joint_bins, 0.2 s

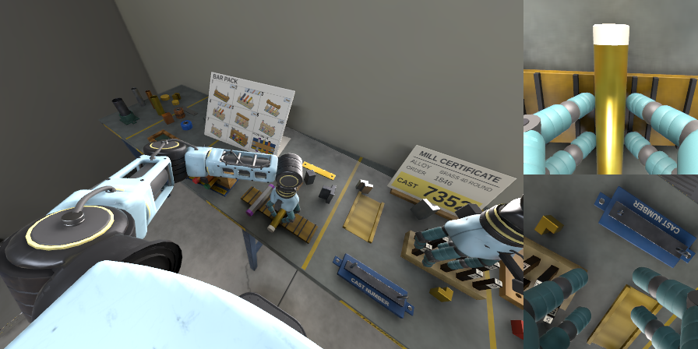R joints 91 66 -86 122 93 -94 -58, 401 -240 180, 0 0 -100, -40 91 0, 35, tips 18 -26 131, 19 25 131, -19 25 131, -19 -25 131. L joints 62 40 -81 110 67 -88 153, 411 116 27, 0 0 -100, -10 -100 0, 23, tips 19 20 131, 19 -20 131, -19 -20 131, -19 20 131. Torso joints 733. Base. Head 29 50. Camera 121 36 580, 56 31 -76, 48 -88 0

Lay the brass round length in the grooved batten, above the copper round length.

128 128 128 128 128 128 128 78 128 128 128 128 128 128 128 128 128 128 128 128 128 128 128 128 128 128 128 48 128 130 128 128 127 128 128 125 128 128 126 128 128 128 128 128 128 128
